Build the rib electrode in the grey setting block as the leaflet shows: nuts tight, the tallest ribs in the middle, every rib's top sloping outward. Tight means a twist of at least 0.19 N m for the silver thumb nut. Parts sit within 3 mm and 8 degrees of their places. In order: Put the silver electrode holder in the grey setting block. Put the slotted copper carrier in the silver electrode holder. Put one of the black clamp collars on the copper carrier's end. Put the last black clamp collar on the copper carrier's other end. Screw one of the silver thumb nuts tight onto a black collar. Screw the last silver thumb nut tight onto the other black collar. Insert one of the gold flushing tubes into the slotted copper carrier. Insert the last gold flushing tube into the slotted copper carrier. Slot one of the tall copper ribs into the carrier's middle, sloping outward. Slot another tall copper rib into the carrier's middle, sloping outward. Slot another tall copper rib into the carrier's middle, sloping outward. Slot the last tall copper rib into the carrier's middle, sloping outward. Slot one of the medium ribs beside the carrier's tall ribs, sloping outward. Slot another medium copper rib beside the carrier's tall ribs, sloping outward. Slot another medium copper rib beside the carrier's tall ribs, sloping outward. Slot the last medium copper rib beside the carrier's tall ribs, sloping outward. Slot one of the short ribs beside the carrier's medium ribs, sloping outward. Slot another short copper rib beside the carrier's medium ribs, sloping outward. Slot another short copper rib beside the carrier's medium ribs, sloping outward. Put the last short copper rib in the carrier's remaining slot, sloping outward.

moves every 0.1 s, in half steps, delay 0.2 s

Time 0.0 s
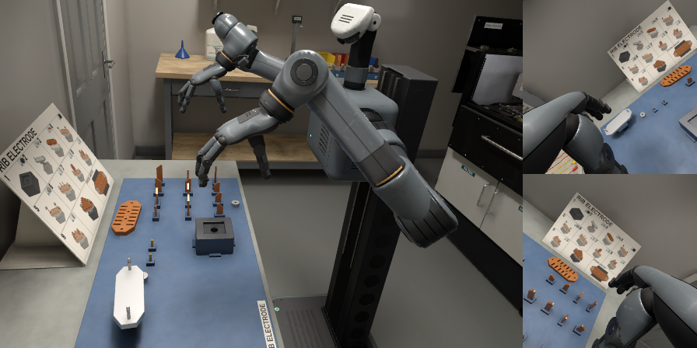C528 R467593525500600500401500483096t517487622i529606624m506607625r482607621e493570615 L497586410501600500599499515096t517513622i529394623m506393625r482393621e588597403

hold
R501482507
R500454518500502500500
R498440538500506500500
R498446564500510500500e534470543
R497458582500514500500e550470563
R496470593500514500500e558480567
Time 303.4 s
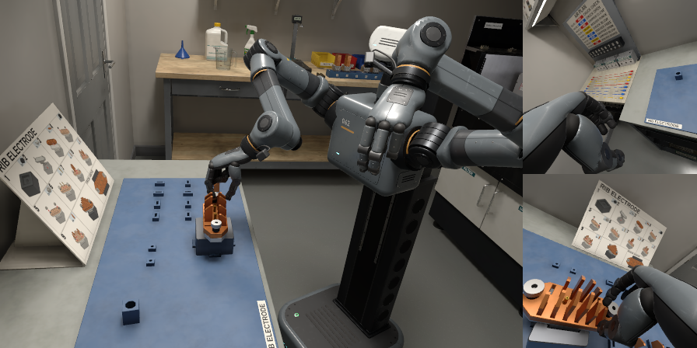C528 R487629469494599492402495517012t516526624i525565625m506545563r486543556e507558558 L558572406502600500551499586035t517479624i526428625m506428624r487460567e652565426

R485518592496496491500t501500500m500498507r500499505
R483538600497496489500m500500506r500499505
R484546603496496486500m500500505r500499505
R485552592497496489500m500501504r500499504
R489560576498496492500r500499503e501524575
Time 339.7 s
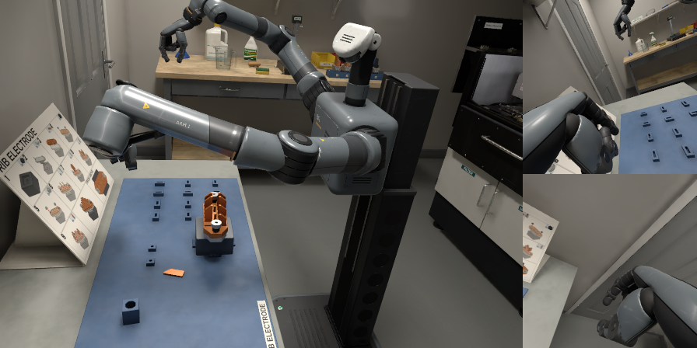C528 R433570584500600500401500515012t517527623i525566625m506544575r487540566e524556634 L434609454510593536548527417008t521466610i526426629m506456575r487460567e524583429

Lt499517497
Lt500507498
hold
hold
hold
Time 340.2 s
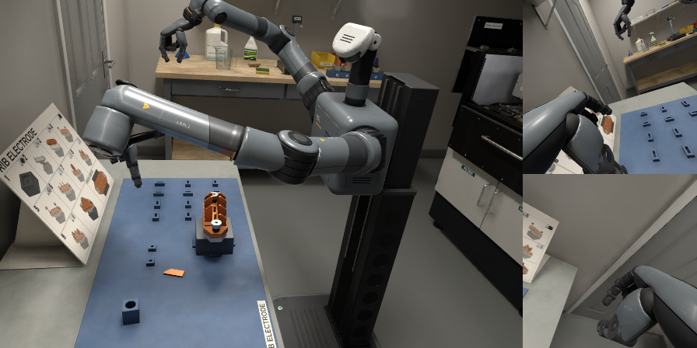C528 R433570584500600500401500515012t517527623i525566625m506544575r487540566e524556634 L434609454510593536548527417070t517513622i529396624m506456575r487460567e524583429

L513494489495506502500t500497501i500504501
L524494476492510502500t500491502i499510501
L532510469489514503500t500489501i499511500
L535530469486516504500t500490501i499509499
L537540465486516504500t500490497i500508493
L537544465486514504500t500489492i499512487
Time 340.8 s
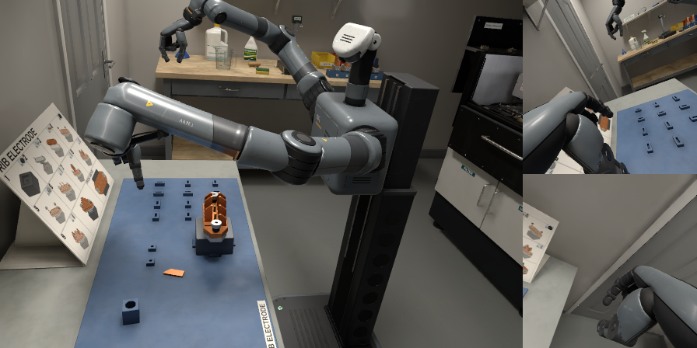C528 R433570584500600500401500515012t517527623i525566625m506544575r487540566e524556634 L440610449511595529541523411055t517503624i528407625m506456575r487460567e527583425

L537542465486514506500t500488486i499512485
L536540467487516507500t500489486i499510490
L537542468488516505500t500490491i499510496e529500479
L536542467488516505500t500489496i499509499e528500481
L537540465487516507500t500494499i500505500
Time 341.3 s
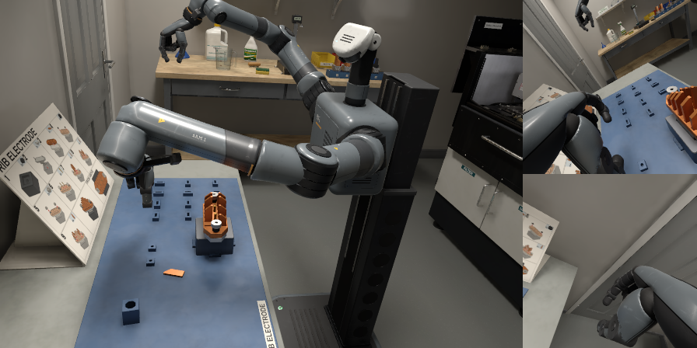C528 R433570584500600500401500515012t517527623i525566625m506544575r487540566e524556634 L449621439508598516526513404028t517485609i527425609m506456575r487460567e536586418

L536542467487514507500i500503500
L532544469490514506500
L527548474493512505500t500499500
L522552480493508505500
L517552484494506503500i500502499m500500499r500500499
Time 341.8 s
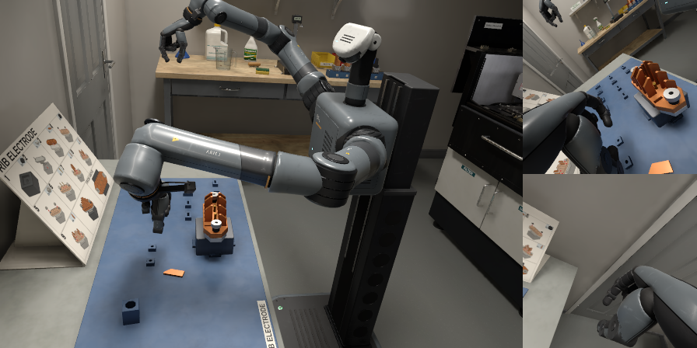C528 R433570584500600500401500515012t517527623i525566625m506544575r487540566e524556634 L458633430503600505512504401017t517478607i526432609m506456575r487460567e544588413

L512550490496506503500t500499500i500499500
L506550492497504501500t500498500i500499500
L505552496497502501500
L504550497m500500501r500500501e498508499
L503544499
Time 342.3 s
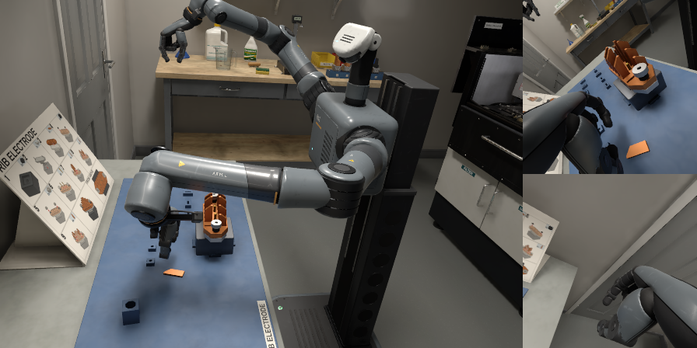C528 R433570584500600500401500515012t517527623i525566625m506544575r487540566e524556634 L462648427501600501507501400015t518476608i526432609m506456574r487460566e546592411

L500536500
L500524500
hold
hold
hold
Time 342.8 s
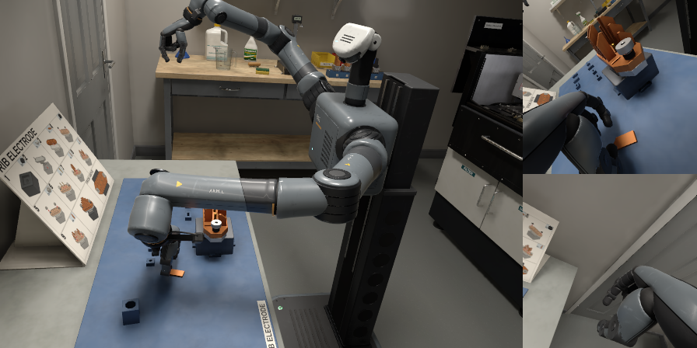C528 R433570584500600500401500515012t517527623i525566625m506544575r487540566e524556634 L462657426501600500507500400014t518475608i526432609m506456575r487460567e546594411

L502510501
L502524501
L502530501
L500526500
L500514500
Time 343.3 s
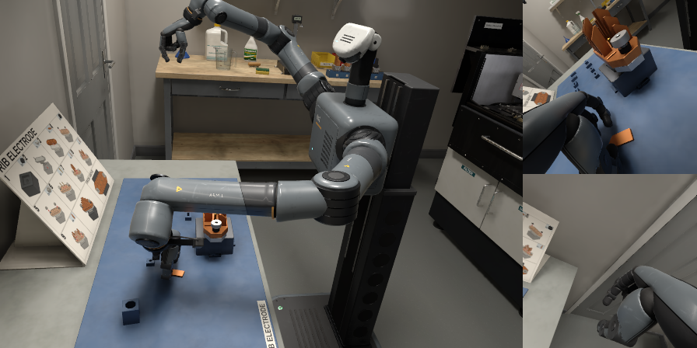C528 R433570584500600500401500515012t517527623i525566625m506544575r487540566e524556634 L462661427501600500507500400014t518475608i526432609m506456575r487460567e545596411

hold
hold
L500502500
L500504500
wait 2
Lt500498500i500502500
L500502500t500496500i500505500
hold
Lt500496500i500504500
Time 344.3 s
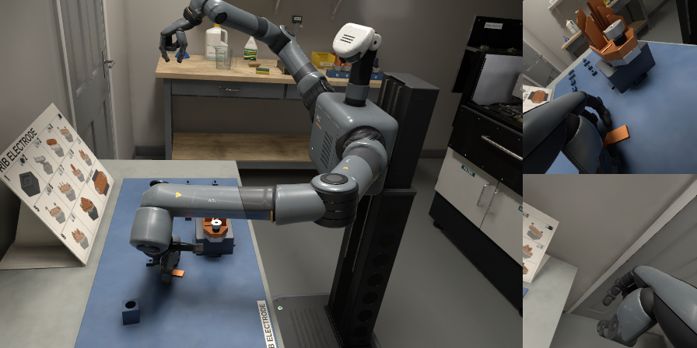C528 R433570584500600500401500515012t517527623i525566625m506544575r487540566e524556634 L462663427501600500507500400011t518473607i526435609m506456575r487460567e545597411

Li500504500
Li500504500
Lt500498500i500504500
Lt500497500i500504500
Lt500501500i500501500
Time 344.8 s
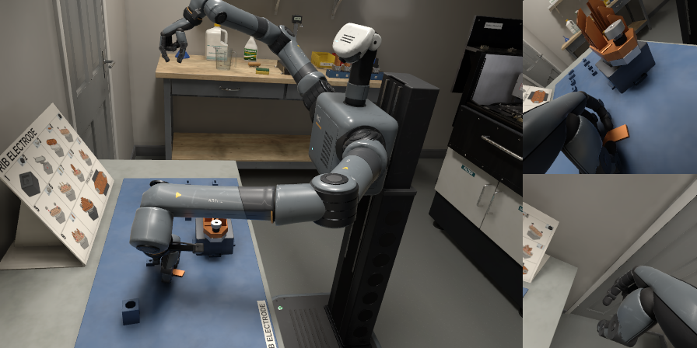C528 R433570584500600500401500515012t517527623i525566625m506544575r487540566e524556634 L462663427501600500507500400005t518470607i525440609m506456575r487460567e545597411

Lt500499499i500502499m500500498r500500498
Lm500500497r500500497
Lt500497499i500503499
L501500498m500500497r500500497
L501498498m500500497r500500497
L500498500m500500497r500500497
L500498500t501497500i500503499m500500497r500500497
hold
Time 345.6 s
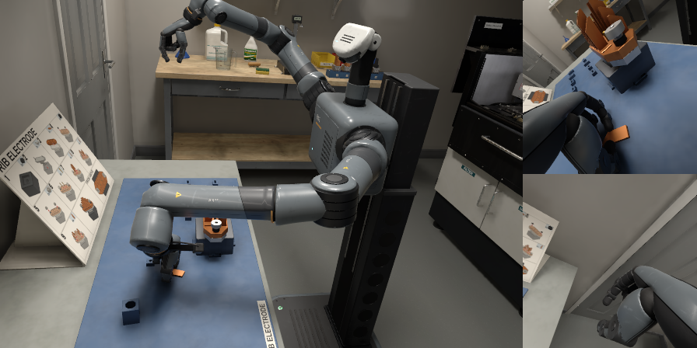C528 R433570584500600500401500515012t517527623i525566625m506544575r487540566e524556634 L462663427501600500507500400005t517470607i525441609m506456570r487460562e545596411

hold
hold
L500490500
L500480500500500504500
L502478501501500514500t500497499i499504498m500500499r500499500
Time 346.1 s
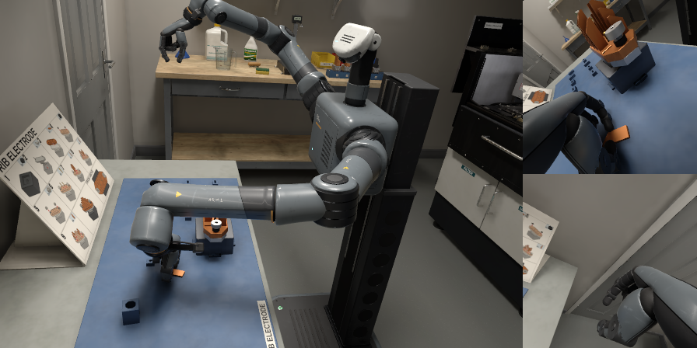C528 R433570584500600500401500515012t517527623i525566625m506544575r487540566e524556634 L462663427501600500507500400005t517470608i525441609m506456568r487460560e545596411

L504482500505500525500
L505488498505500530500
L504492497504500531500
L504492500506500532500
L504492500506500531500
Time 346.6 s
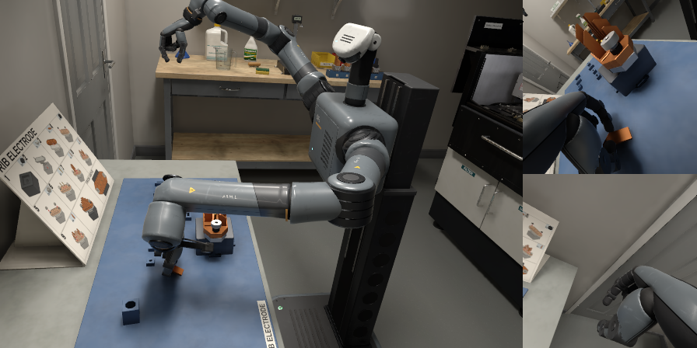C528 R433570584500600500401500515012t517527623i525566625m506544575r487540566e524556634 L462658427482598503507504400004t517470608i525442609m506456567r487459560e556593407

L502490501506500528500
L502488501503500524500
L502482501501500514500
L502482501
L500488500
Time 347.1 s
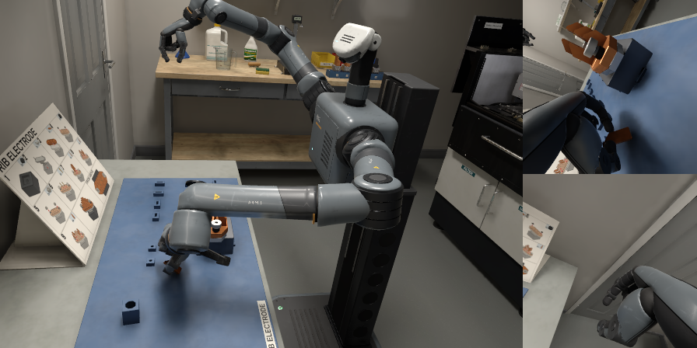C528 R433570584500600500401500515012t517527623i525566625m506544575r487540566e524556634 L462655427458590506505509401004t517470608i525442609m506456567r487459560e565591405

hold
hold
L492478502502488501500e506484501
L484458509502476501500e511474501
L480446512500472500500
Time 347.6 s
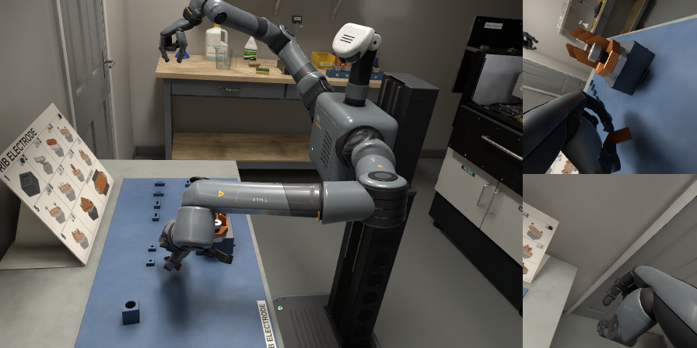C528 R433570584500600500401500515012t517527623i525566625m506544575r487540566e524556634 L462653427457590506506510401004t517470608i525442609m506456567r487459560e566589405

L479446514498470499500
L476446515500468500500
L478452516500468500500
L482462522499466502500
L485470528499464502500
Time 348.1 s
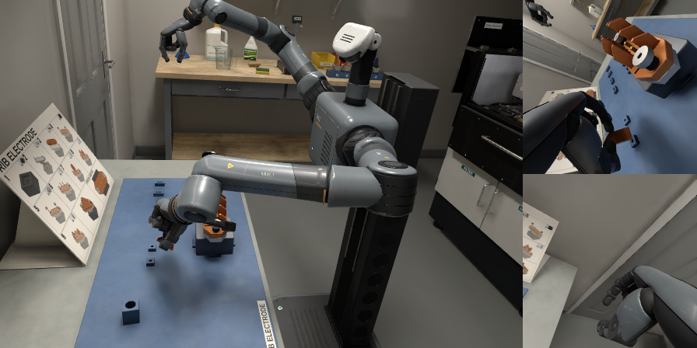C528 R433570584500600500401500515012t517527623i525566625m506544575r487540566e524556634 L456639430458590494534510406004t517470608i525442609m506456567r487459560e569583406

L488478535500464500500
L491486538500462500500
L492490541499462502500
L493494544499464502500
L493494544502464501500
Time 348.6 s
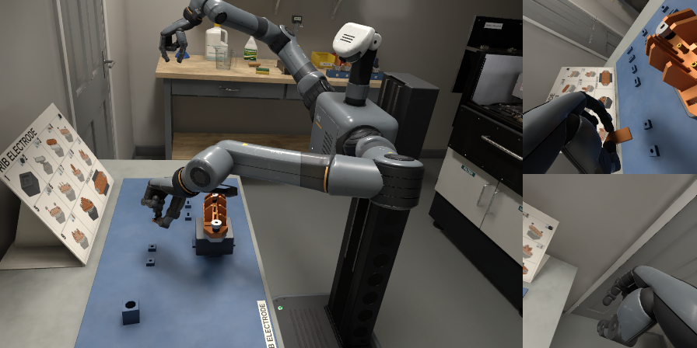C528 R433570584500600500401500515012t517527623i525566625m506544575r487540566e524556634 L452632439463590478566508425004t517470608i525442609m506456567r487459560e570581406

L492494541502462501500
L490496540499462502500
L489496542499462502500e456512506
L491494543500462500500
L493494544500464500500
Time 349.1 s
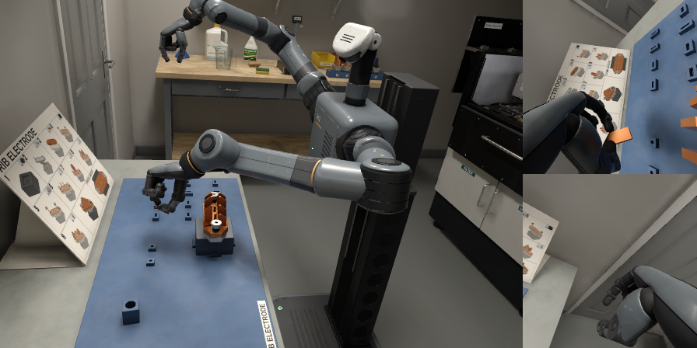C528 R433570584500600500401500515012t517527623i525566625m506544575r487540566e524556634 L451631448471590467585509449004t517470608i525442609m506456567r487459560e562585407

L496498550499464502500t501496498i500503499
L498500555499462502500
L500502561500462500500
L501502566500464500500
L507506572498466499500
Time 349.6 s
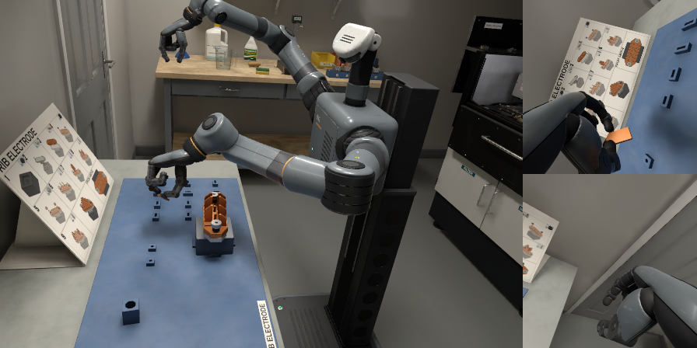C528 R433570584500600500401500515012t517527623i525566625m506544575r487540566e524556634 L450631461484590459598509481004t517469608i525441609m506456567r487459560e544590412

L510508575498468499500
L513512577498472499500e428506559
L515512574500476500500
L515512574500478500500
L515514574500478500500e445502566
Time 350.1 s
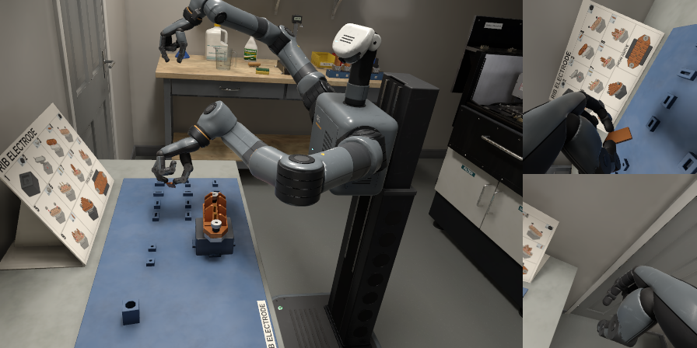C528 R433571584500600500401500515012t517527623i525566625m506544575r487540566e524557634 L453633483497590456599509513004t517469608i525441610m506456567r487459560e524593427

L517514575498478499500e449478570
L518514573498478499500e456464574
L516524565492482498500e462462580
L510534553486486497500e469464581
L506540535479490498500e475472577
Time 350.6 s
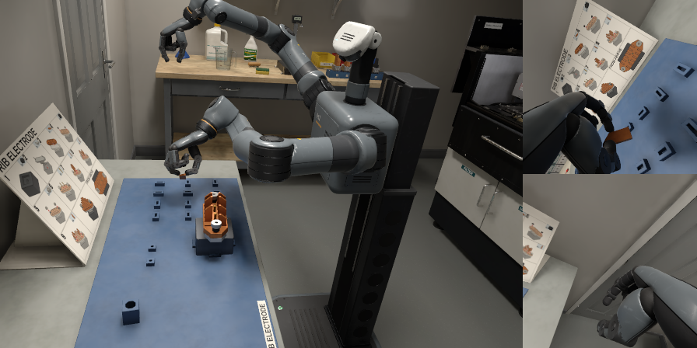C528 R433571584500600500401500515012t517527623i525566625m506544575r487540566e524556634 L458637500506589455595510531004t517469608i525441610m506456567r487459560e511588447

L504546518473496495500e480482571
L501548507472500494500e484490569
L500548504473500495500e489490564
L499544502481500497500e493492551
L500536500491500500500e497492535
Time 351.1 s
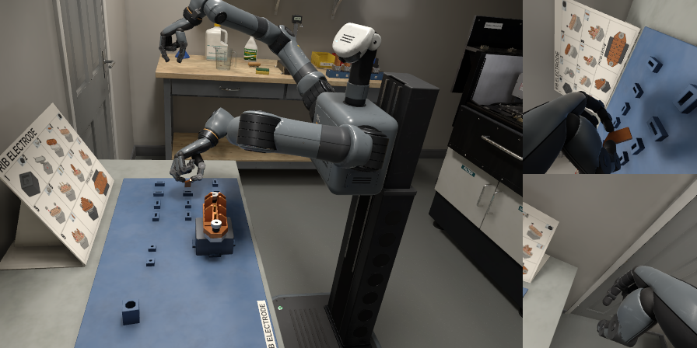C528 R433570584500600500401500515012t517527623i525566625m506544575r487540566e524556634 L459650506513574434593514534004t517469608i525441610m506456567r487459560e506583467

L500520500e500494518
L500506500500502500500
hold
hold
L501500507
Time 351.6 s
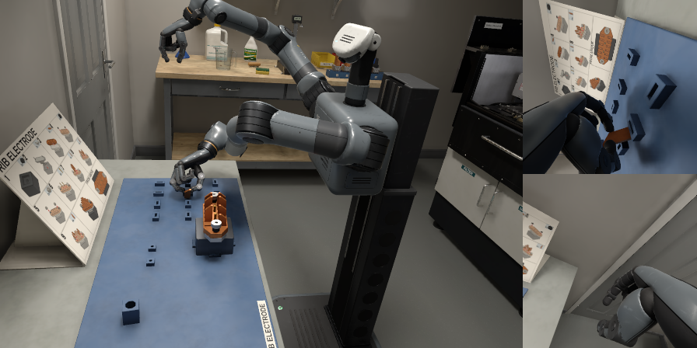C528 R433570584500600500401500515012t517527623i525566625m506544575r487540566e524556634 L459655506513571431593515532004t517469608i525441610m506456567r487459560e506582471

L500502513e500494518
L499500515e501486523
L497494514e502484522
L499494515t501497499i500504497e502486522
L497494514e502488522
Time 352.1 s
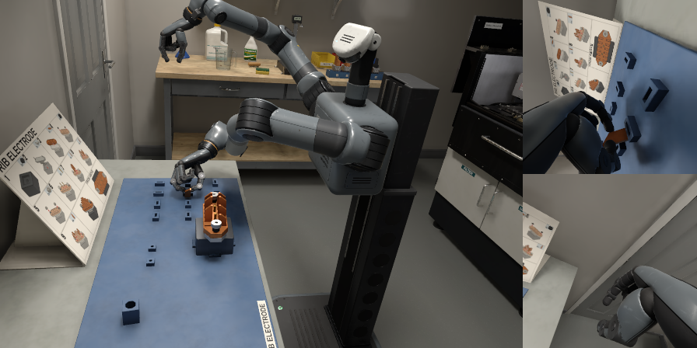C528 R433570584500600500401500515012t517527623i525566625m506544575r487540566e524556634 L458655509513571431593515532004t517469608i525441610m506456567r487459560e506580475

L497496514e503488520
L499498515e504488522
L500494509e504484518
L499488502e506480510
L500480500e508474506
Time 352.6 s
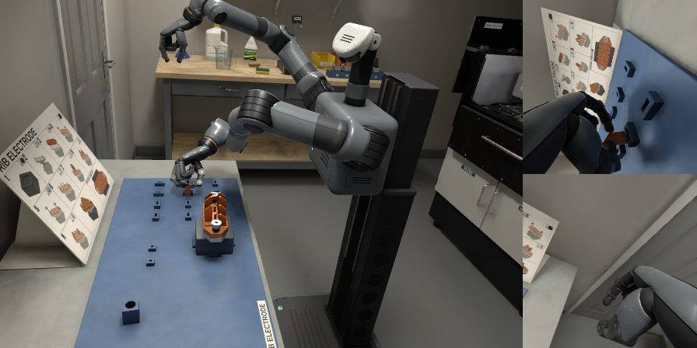C528 R433571584500600500401500515012t517527623i525566625m506544575r487540566e524556634 L458654512513571431593515532004t518470608i525442609m506456567r487459560e507576481

L501478498e509474505
Le505482503
L500496500
hold
hold
